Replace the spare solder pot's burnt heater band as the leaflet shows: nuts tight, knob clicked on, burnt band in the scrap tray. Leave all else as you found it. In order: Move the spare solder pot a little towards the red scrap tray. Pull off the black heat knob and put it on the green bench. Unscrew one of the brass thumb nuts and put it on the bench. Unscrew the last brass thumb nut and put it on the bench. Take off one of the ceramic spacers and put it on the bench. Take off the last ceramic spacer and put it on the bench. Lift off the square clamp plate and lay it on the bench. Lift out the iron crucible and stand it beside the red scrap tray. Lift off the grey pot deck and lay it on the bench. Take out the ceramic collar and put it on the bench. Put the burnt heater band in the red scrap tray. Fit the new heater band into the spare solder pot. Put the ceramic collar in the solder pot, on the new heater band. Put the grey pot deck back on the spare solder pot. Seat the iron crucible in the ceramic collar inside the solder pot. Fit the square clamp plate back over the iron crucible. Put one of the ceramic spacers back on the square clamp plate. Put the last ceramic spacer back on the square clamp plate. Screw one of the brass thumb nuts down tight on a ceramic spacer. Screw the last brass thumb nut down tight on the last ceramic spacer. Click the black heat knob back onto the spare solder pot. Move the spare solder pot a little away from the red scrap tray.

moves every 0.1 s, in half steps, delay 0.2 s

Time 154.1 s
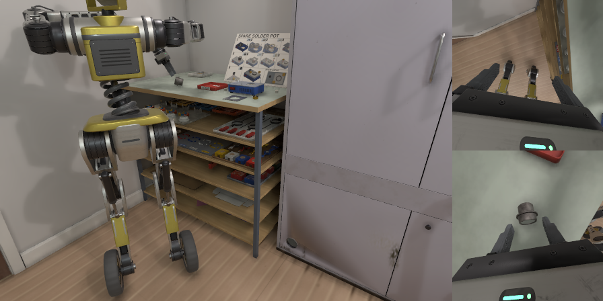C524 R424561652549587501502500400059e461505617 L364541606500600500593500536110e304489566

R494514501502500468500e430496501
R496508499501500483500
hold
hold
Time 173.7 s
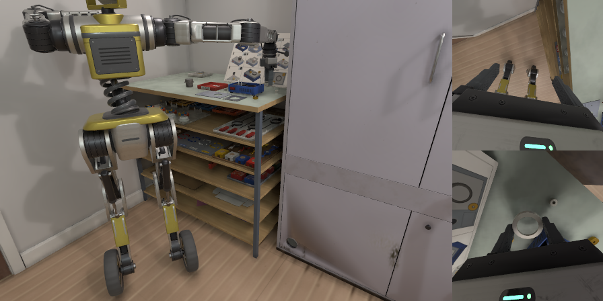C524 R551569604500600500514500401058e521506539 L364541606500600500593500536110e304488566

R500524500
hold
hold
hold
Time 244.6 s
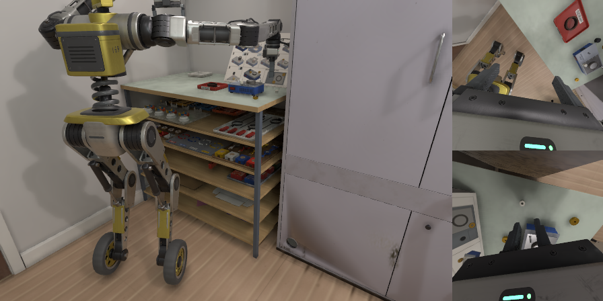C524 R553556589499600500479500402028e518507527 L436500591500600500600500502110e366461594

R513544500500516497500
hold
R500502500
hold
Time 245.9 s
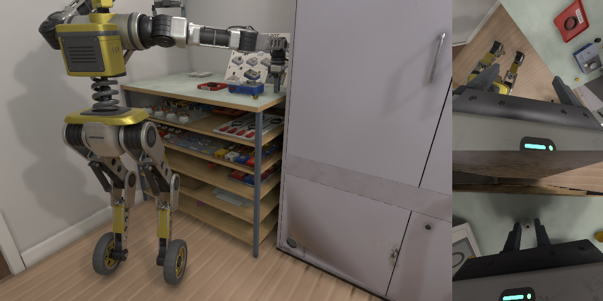C524 R560575590500600500463500407028e517513532 L436500591500600500600500502110e366461594

hold
R500500500500500500472
hold
hold
hold
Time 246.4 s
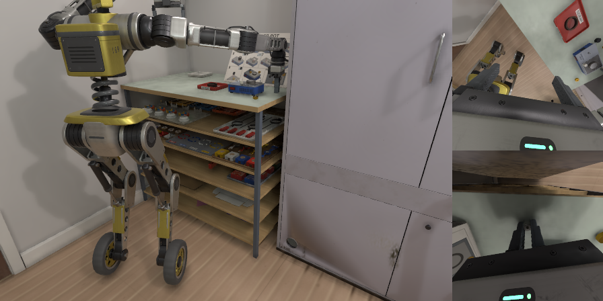C524 R560575590500600500463500407014e517513532 L436500591500600500600500502110e366461594

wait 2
R500474500500496500500
R497446500500490500500
R488422503500476500500
R472416506500462500500
R449424513500456500500
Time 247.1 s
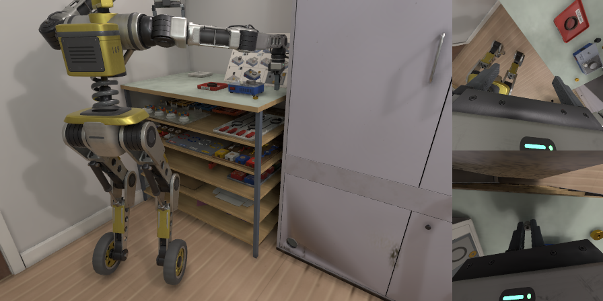C524 R560572590500600500465500406014e517511532 L436500591500600500600500502110e366461594

R432442515499454502500
R429472515499454502500
R440498514502458501500
R463508508500474503500
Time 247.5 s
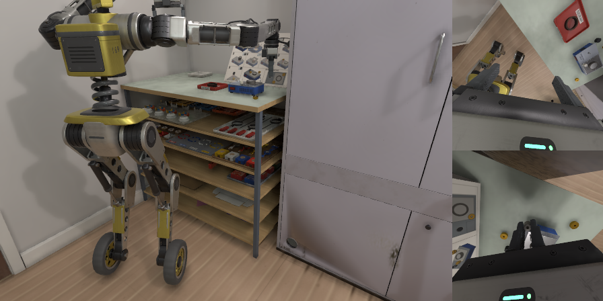C524 R550554592501600500496500400014e518507528 L436500591500600500600500502110e366461594

hold
hold
hold
R500500500
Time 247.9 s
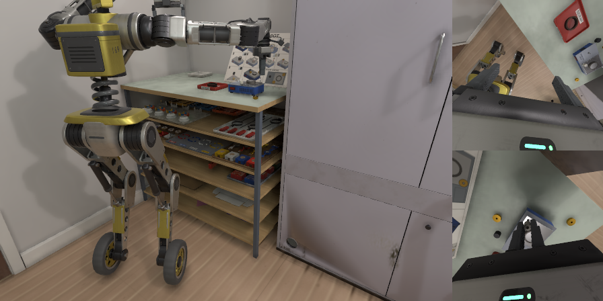C524 R542554594500600500516500401014e518507526 L436500591500600500600500502110e366461594

R496502499
R491502498
R488502498
R491502498
R496504499
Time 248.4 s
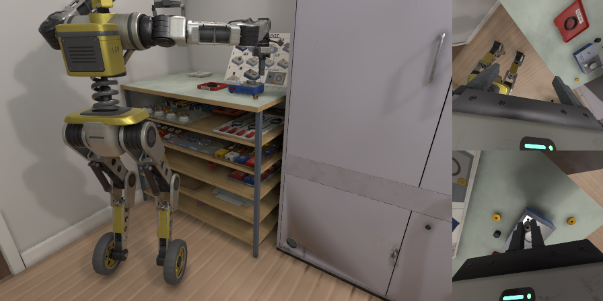C524 R541555594499600500516500401014e518507526 L436500591500600500600500502110e366461594

R499506502
R499508502
R500510500
R500510500
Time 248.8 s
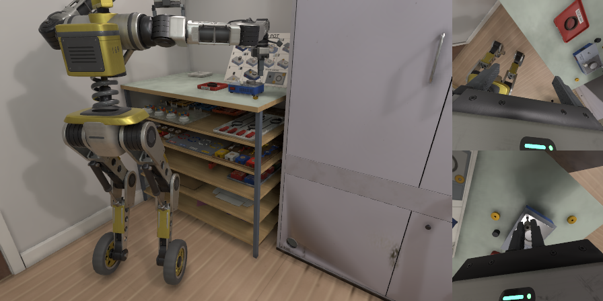C524 R540555594499600500516500401014e519507525 L436500591500600500600500502110e366461594

R500510500
R500510500
R500510500501500498500
R500510500
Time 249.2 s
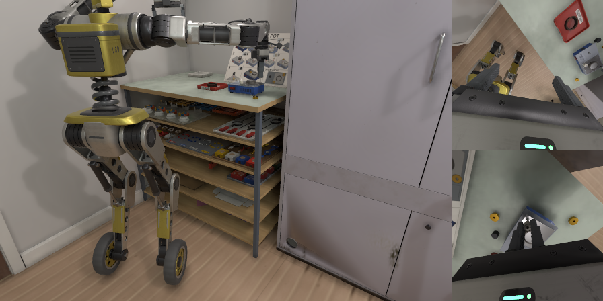C524 R540557594499600500516500401014e518507525 L436500591500600500600500502110e366461594

R500510500
R500512500
R500512500
R500510500
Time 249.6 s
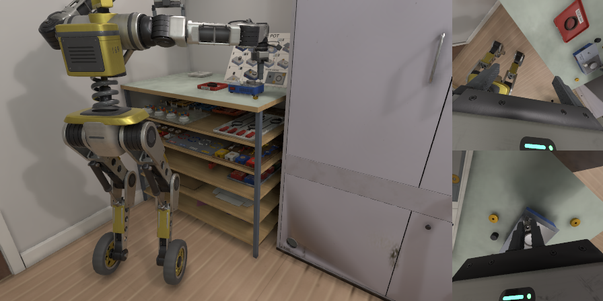C524 R540560594500600501516501401014e519507525 L436500591500600500600500502110e366461594

R500512500
R500516500
R500502500
hold
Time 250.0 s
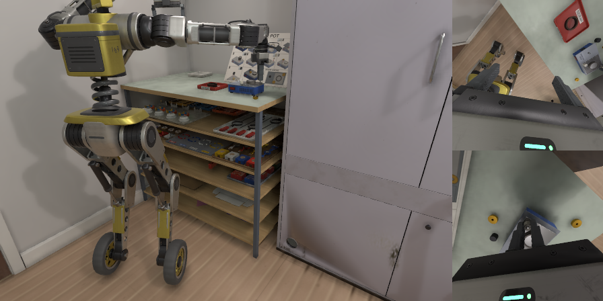C524 R540561594500600501516501401014e518508525 L436500591500600500600500502110e366461594

hold
hold
hold
hold
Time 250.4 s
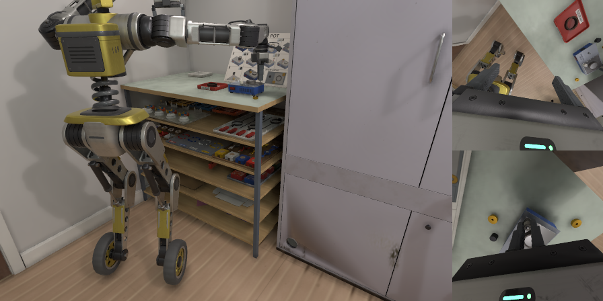C524 R540561594500600501516501401014e518508525 L436500591500600500600500502110e366461594

hold
R500504500
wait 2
R500506500
hold
R499506502
hold
R502506501
R503504500
R501506498
R500506497
hold
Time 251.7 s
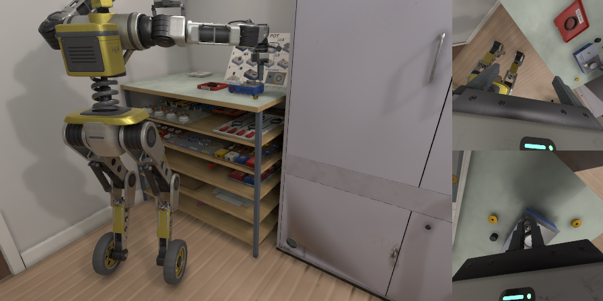C524 R540561594500600501516501401014e518508525 L436500591500600500600500502110e366461594

R498504499
R498506499497500500500
R498504499
hold
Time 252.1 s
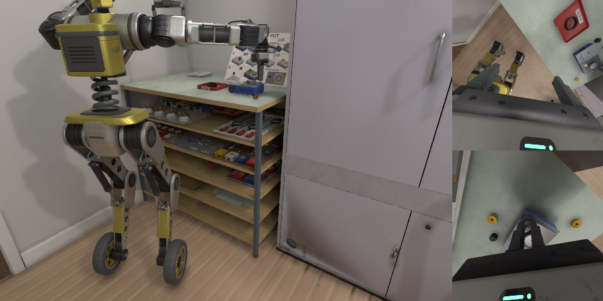C524 R540561594500600501516501401014e519508524 L436500591500600500600500502110e366461594

R498502499
R500504500
R500506500
R500506500
R500506500
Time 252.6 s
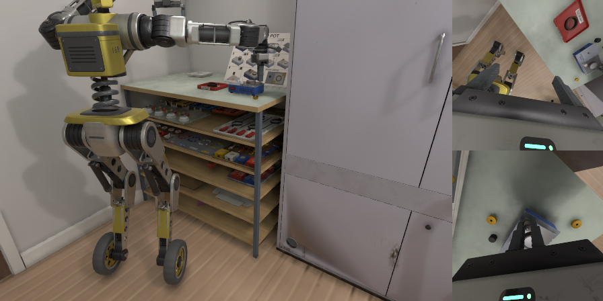C524 R540562593500600500516500401014e518508525 L436500591500600500600500502110e366461594

R500506500
R500506500
R500506500
R500506500
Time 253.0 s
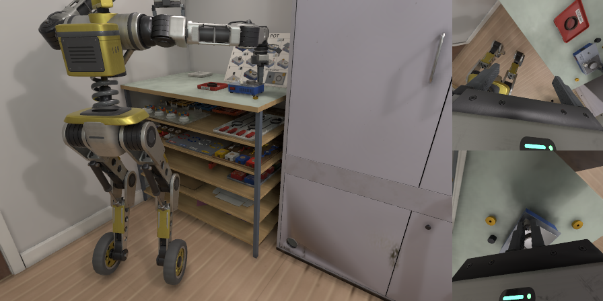C524 R540563593500600500516500401014e518508525 L436500591500600500600500502110e366461594

R500508500
hold
R500508500500500500500
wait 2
R500506500
R502502501
hold
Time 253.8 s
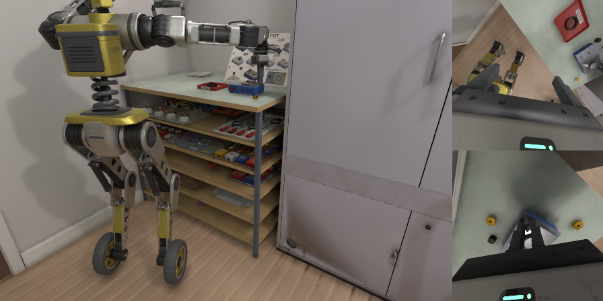C524 R540563593500600501516500401014e518508525 L436500591500600500600500502110e366461594

hold
R500502500
hold
R500502500500500500514
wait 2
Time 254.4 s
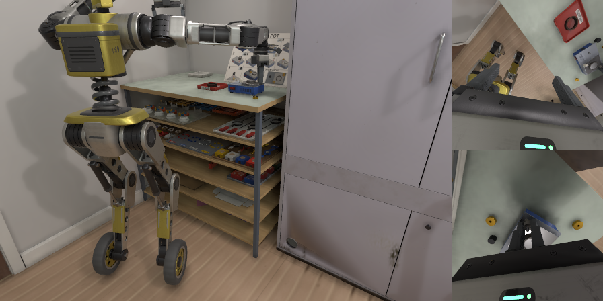C524 R540563594500600500516500401014e518508525 L436500591500600500600500502110e366461594

hold
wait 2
R500472500
R500442497500498500508
R497420488500486500500
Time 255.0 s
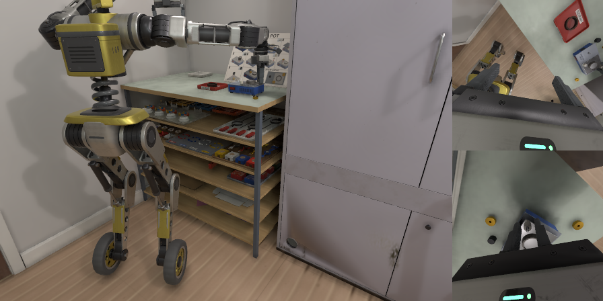C524 R540563594500600500516500401028e518508525 L436500591500600500600500502110e366461594

R492418471500474500500
R483444438500466500500
R476482409500462500500
R473522399500458500500
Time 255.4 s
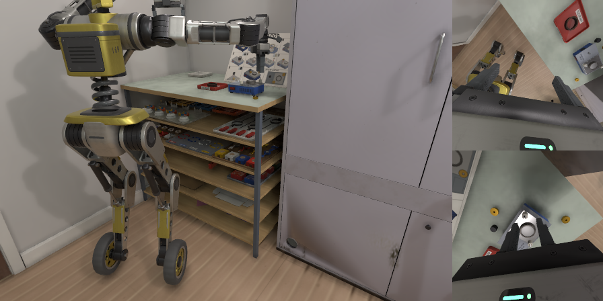C524 R539549591500600500525500403036e519505522 L436500591500600500600500502110e366461594

R474550405499458502500
R477572417499460502500
R481584434499460502500e479476443
R488586454500458500500
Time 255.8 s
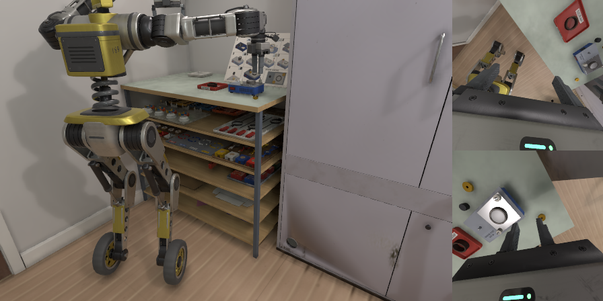C524 R534551571501600501552500415036e516496501 L436500591500600500600500502110e366461594

R493576474500462500500
R497548488500476500500
hold
hold
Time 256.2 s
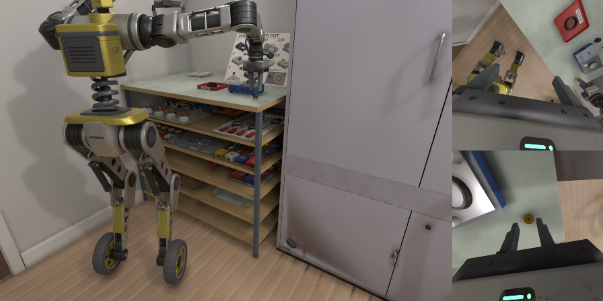C524 R531566561500600501573500431036e513492494 L436500591500600500600500502110e366461594

hold
R502510501
R503522502497500500500
R502526501
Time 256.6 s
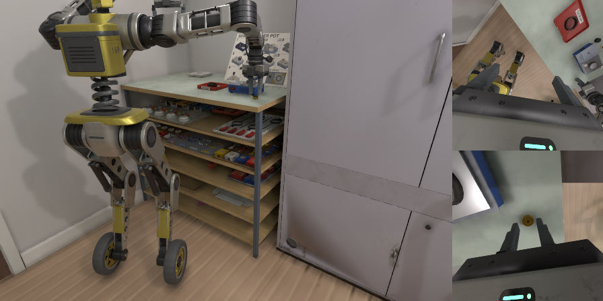C524 R531570560500600501577500437036e513492494 L436500591500600500600500502110e366461594

R502522501
R501512498
hold
hold
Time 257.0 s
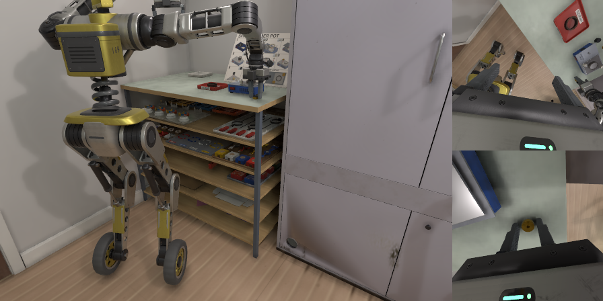C524 R531575561500600499577499437036e514494496 L436500591500600500600500502110e366461594

hold
R500500500500500500464
hold
hold
hold
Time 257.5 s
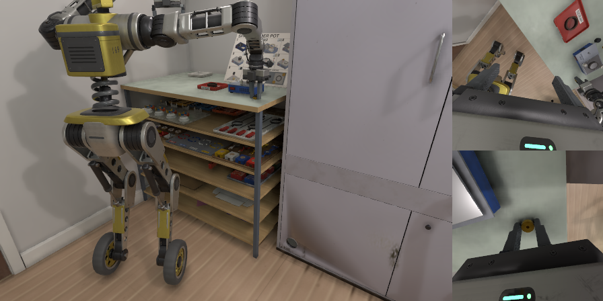C524 R531575561500600499577499437025e514494496 L436500591500600500600500502110e366461594

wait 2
R500472500
R499442504500498500500
R493416518502486501500
R484410536500476500500
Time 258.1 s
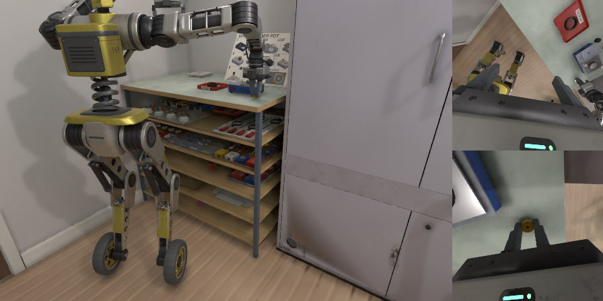C524 R531573561500600499577499437024e514493496 L436500591500600500600500502110e366461594

R474422561500470500500
R465444585499468502500
R461466600499470502500
R459486603500470500500
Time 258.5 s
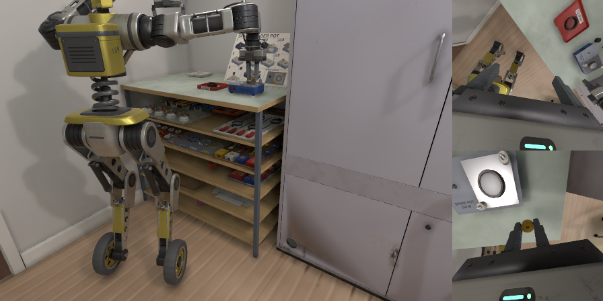C524 R527554570500600500587500451024e515494498 L436500591500600500600500502110e366461594

R462506590501470498500
R469520570501472498500
R484516539500482500500
R494506513
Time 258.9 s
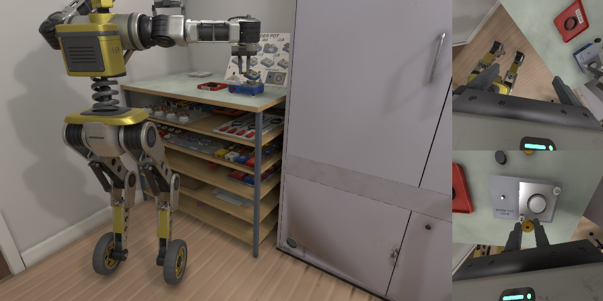C524 R519553590500600499596500472024e519504517 L436500591500600500600500502110e366461594

hold
hold
hold
hold
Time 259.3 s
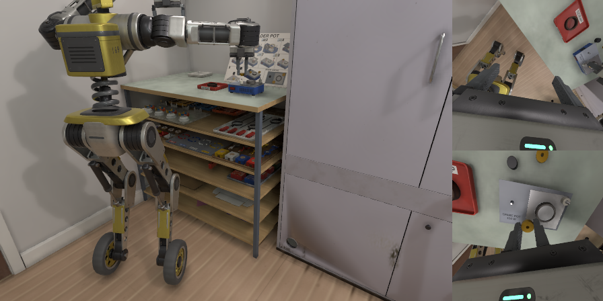C524 R518554593500600499597500477024e519507522 L436500591500600500600500502110e366461594

hold
R501502498
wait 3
R500500497
R498500493
R497500490
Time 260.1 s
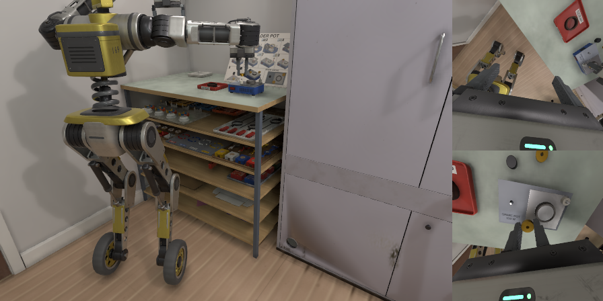C524 R518555593500600499597500477024e519507522 L436500591500600500600500502110e366461594

R496500489
R496500489502498501500
R497502490
R499502492500500500500
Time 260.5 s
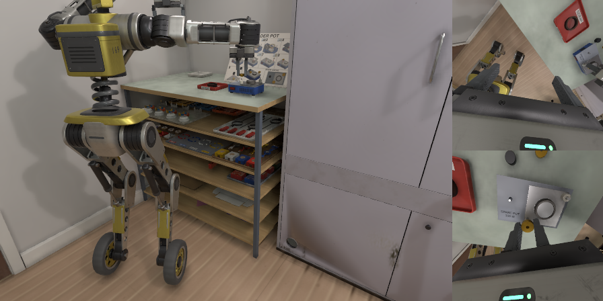C524 R517555591500600499597500477024e519506520 L436500591500600500600500502110e366461594

R498504496
R500508500
R500510500
R500510500
